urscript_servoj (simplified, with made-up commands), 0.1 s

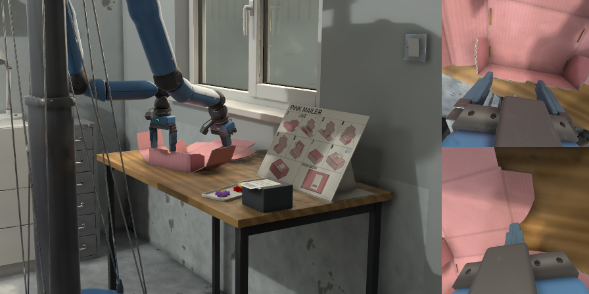R joints -12 19 58 -1 -52 10, 617 -107 827, 41 7 -91, 5 -100 -6, 0. L joints -31 1 89 0 -90 33, 392 30 846, 1 0 -100, 4 -100 0, 93. Torso joints 803. Base. Camera -1270 -1868 1312, 71 68 -18, 69 -72 0
right: servoj([-0.2021, 0.3372, 1.0064, -0.0136, -0.9153, 0.1743])
right: rq_move(255)
left: servoj([-0.5404, 0.0251, 1.5470, -0.0039, -1.5691, 0.5799])
left: rq_move(2)
set_torso([0.803])
set_base([0.000, 0.000, 0.0000])

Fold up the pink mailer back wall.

right: servoj([-0.2023, 0.2849, 1.1403, -0.0039, -1.0331, 0.1714])
left: servoj([-0.5418, 0.0332, 1.5024, -0.0043, -1.5378, 0.5821])
left: rq_move(0)
set_torso([0.802])
set_base([0.000, 0.000, 0.0003])
